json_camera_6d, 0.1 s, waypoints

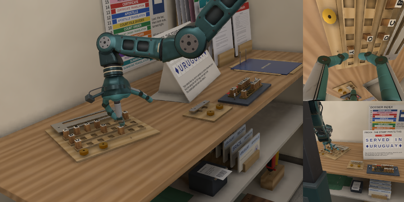R -98 54 1204, 11 81 58, -7 -57 82, 91, tips 0 -24 152, 20 12 152, -99 57 134. Base. Camera 519, -8 -94 -34
{"arm": {"position": [-0.098, 0.054, 1.204], "rotation": [-0.991, 0.132, 0.004, -0.073, -0.573, 0.816], "gripper": 0.091, "thumb": [0.000, -0.024, 0.152], "index": [0.020, 0.012, 0.152], "middle": [-0.099, 0.057, 0.134]}, "base": [0.000, 0.000, 0.000]}

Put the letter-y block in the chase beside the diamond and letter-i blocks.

{"arm": {"position": [-0.097, 0.068, 1.209], "rotation": [-0.992, 0.124, 0.003, -0.069, -0.572, 0.817], "gripper": 0.091, "thumb": [0.000, -0.024, 0.152], "index": [0.020, 0.012, 0.152], "middle": [-0.099, 0.057, 0.134]}, "base": [0.000, 0.000, 0.001]}
